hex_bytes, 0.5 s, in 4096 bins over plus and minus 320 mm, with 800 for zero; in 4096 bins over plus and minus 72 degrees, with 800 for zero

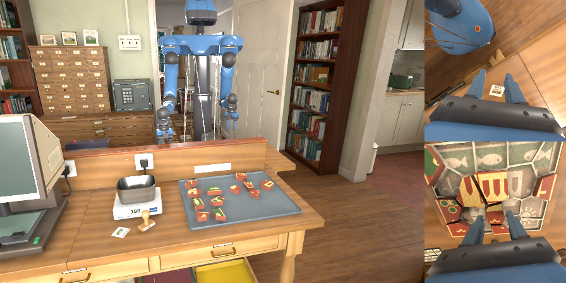R -290 577 1485, 0 100 0, 94 0 34, 50. L 144 548 1826, 0 100 0, 85 0 -53, 42. Base. Camera 642, 0 34 94, 100 0 0

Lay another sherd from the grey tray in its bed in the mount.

AED88077980280078A77D8008008008008008008D7800800800
